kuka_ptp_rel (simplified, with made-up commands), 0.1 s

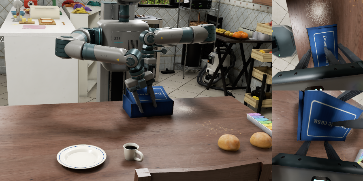R joints 95 25 -94 84 106 -71 55, 673 -29 57, -1 34 -94, -3 94 34, 60. L joints 104 17 -94 105 97 -87 0, 552 2 105, 9 1 -100, 100 3 9, 60. Torso joints 515. Base. Camera 2174 -562 672, -90 28 -32, 28 96 5

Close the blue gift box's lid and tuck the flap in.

L: PTP_REL {A1 -0.91, A2 -0.37, A3 0.28, A4 -2.53, A5 1.93, A6 -1.20, A7 -1.94}
L: GRIP(59.8)
